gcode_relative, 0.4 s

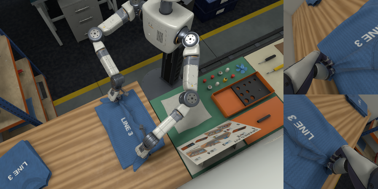R 545 24 862, -31 4 -95, 94 -14 -32, 0, tips 18 45 122, 16 61 127, 3 52 123, -13 50 122, -27 51 109. L 672 399 862, -30 10 -95, -90 30 32, 0, tips 17 -43 123, 22 -60 127, 4 -56 125, -12 -50 122, -28 -52 109. Base. Camera 820 589 2201, -28 -32 -91, -69 72 -4

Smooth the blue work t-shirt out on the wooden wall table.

T1 G91 G1 X8.3 Y-3.0 Z-20.7 A-0.9 B-5.4 C-0.3 S0.0
T2 G91 G1 X7.7 Y-2.2 Z-20.9 A-1.9 B-5.3 C0.1 S0.0
